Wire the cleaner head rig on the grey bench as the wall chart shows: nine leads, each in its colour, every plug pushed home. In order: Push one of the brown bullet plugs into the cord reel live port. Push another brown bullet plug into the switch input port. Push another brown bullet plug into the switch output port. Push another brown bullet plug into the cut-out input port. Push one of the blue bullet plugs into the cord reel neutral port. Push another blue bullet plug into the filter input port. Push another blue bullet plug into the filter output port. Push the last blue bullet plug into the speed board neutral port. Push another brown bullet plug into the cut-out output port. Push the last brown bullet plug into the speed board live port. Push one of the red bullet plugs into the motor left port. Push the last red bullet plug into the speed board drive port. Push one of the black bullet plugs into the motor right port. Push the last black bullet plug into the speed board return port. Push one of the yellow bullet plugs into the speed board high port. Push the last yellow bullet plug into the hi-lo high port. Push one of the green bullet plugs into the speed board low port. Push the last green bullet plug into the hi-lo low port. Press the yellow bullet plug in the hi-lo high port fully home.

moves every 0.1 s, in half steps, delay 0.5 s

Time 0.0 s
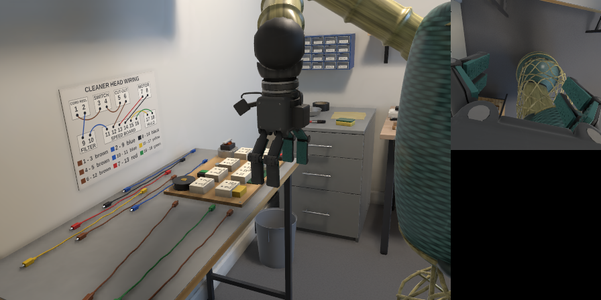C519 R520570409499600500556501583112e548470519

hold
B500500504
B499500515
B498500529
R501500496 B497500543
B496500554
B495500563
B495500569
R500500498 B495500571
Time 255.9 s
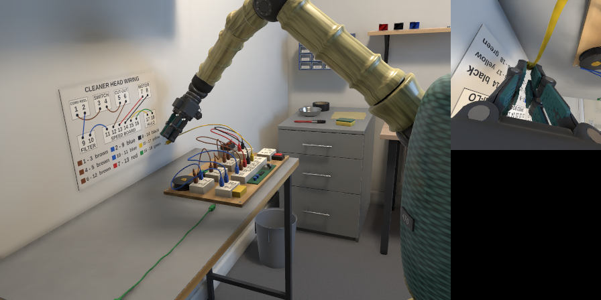C519 R442587574449579465558500418011e531487503

R566462500529458479500
R576480500531458481500
R583494500530458484500
R587502505532460487500
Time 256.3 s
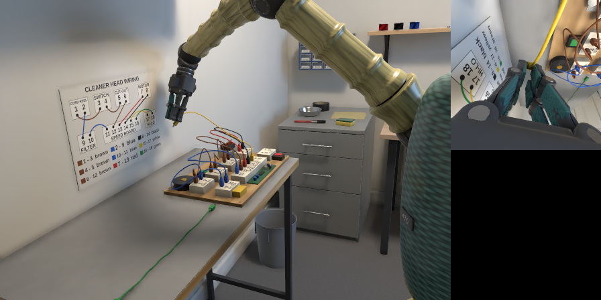C519 R450572573477592469579499438011e529485494

R589504506534460489500e532466431
R591506504536458492500e541464430
R592506506535458495500e543466426
R592504509535458497500
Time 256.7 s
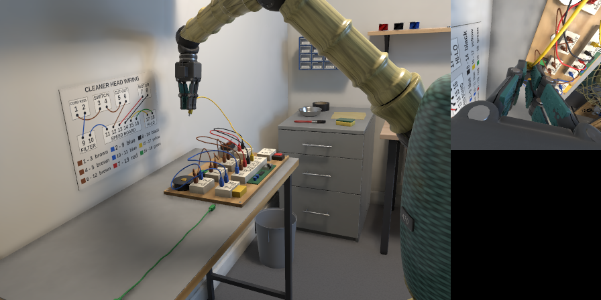C519 R465566573497599487594499466011e532480481

R593506510534458500500
R596506511533458501500
R600504513530456504500e591446483
R606504516520452503500e599444509
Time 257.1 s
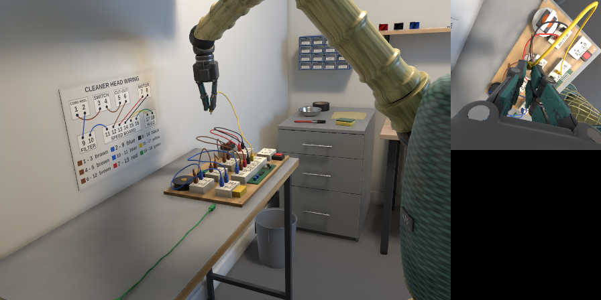C519 R485567575502599512600498496011e541472466

R609510519510448503500e610442542
R594526519504448502500e628442588
R570548517502450499500e632454622
R541574513499448498500e603476640
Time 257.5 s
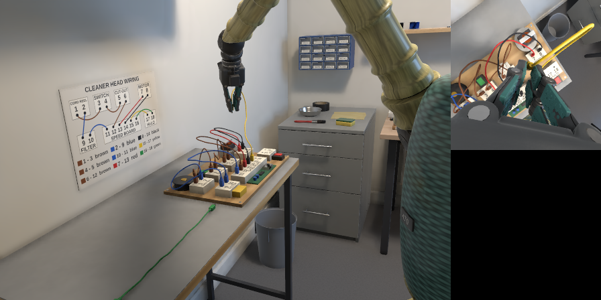C519 R505569578493593536596497527011e558461459

R520592511500450500500e566500642
R509596509500458500500e536514631
R507590507500466500500e521522617
R505578504500478500500e513526598
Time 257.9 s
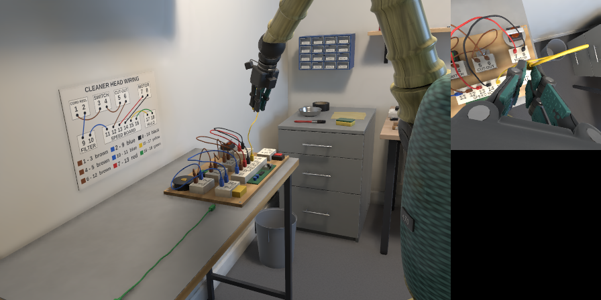C519 R527573582476590537579496561011e585449477

R503566500500488500500e510524581
R502548499502494499500e507520559
R500532497e505514538
R500514497e502508516
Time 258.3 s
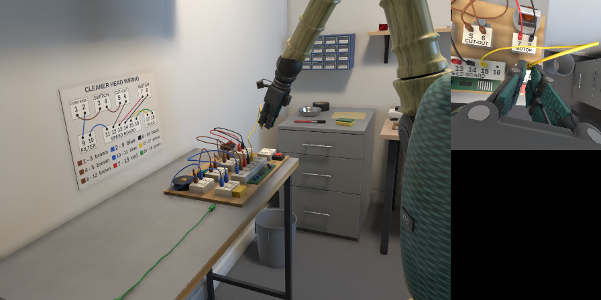C519 R531593584465590526553496585011e595451506

Re501502504
R499498498
hold
hold
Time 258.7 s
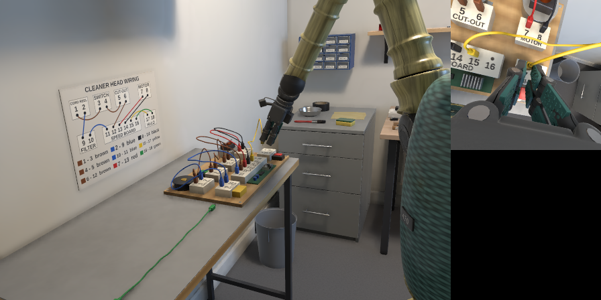C519 R531607585463590523545495589011e597456520

hold
hold
R500508500497500502500e502506513
R500518503495500503500e504510527
